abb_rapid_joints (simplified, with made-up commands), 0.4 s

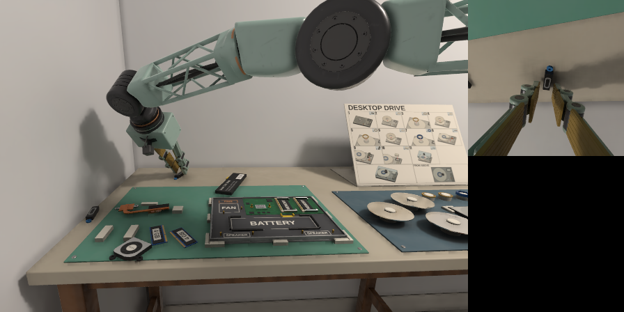R joints 30 88 17 -43 72 91, 922 -775 33, -22 -62 -75, 94 -33 0, 27. Torso joints 149. Base. Camera 781 57 288, -7 -97 -25, -100 6 1
MoveAbsJ [30.3,87.5,16.6,-43.0,72.3,91.1], v10, fine, tool0;
g_MoveTo 26.6;
Set_torso [149.3];
Set_base [0.0,0.0,0.0];

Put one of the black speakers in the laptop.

MoveAbsJ [30.2,87.4,17.1,-43.2,72.0,91.5], v10, fine, tool0;
